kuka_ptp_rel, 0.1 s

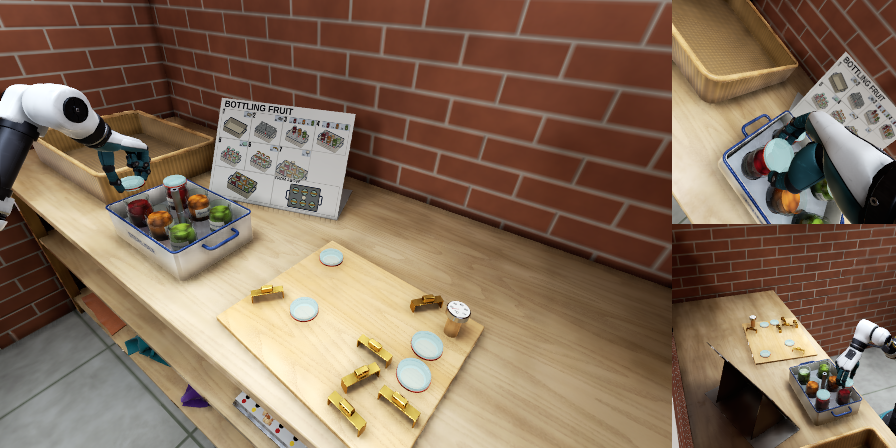R joints 54 -7 83 -5 -95 -1, 654 -176 156, 0 0 -100, 100 5 0, 49, tips 15 14 125, 23 78 126, 6 78 125, -10 42 56, -22 41 51. Torso joints 278. Base. Camera 112 -816 525, 80 20 -56, 27 -96 4

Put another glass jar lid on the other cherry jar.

PTP_REL {A1 -0.41, A2 -0.09, A3 -0.12, A4 -0.35, A5 0.48, A6 0.43}
GRIP(34.5)
